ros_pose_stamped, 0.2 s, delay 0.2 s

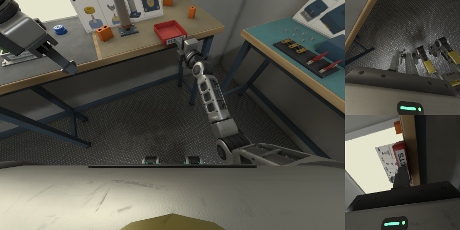R 640 -25 821, 91 42 0, 0 0 -100, 0. L 362 277 910, 14 -10 -99, -58 -81 0, 17. Base. Head 0 62. Camera 104 0 1121, 47 0 -88, 0 -100 0
right_pose: {position: {x: 0.6395, y: -0.0250, z: 0.8212}, orientation: {x: -0.596, y: 0.380, z: -0.382, w: 0.595}}
right_gripper: {position: 0.0000}
left_pose: {position: {x: 0.3616, y: 0.2773, z: 0.9104}, orientation: {x: 0.949, y: -0.303, z: 0.081, w: 0.024}}
left_gripper: {position: 0.0169}
base: {forward: 0.0000, left: 0.0000, turn_left: 0.000}
head: {pan: 0.000, tilt: 1.082}

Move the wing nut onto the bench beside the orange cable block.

right_pose: {position: {x: 0.6581, y: -0.0159, z: 0.8255}, orientation: {x: -0.596, y: 0.380, z: -0.382, w: 0.596}}
left_pose: {position: {x: 0.3616, y: 0.2771, z: 0.9103}, orientation: {x: 0.949, y: -0.303, z: 0.081, w: 0.024}}
left_gripper: {position: 0.0000}
base: {forward: 0.0002, left: 0.0000, turn_left: 0.000}
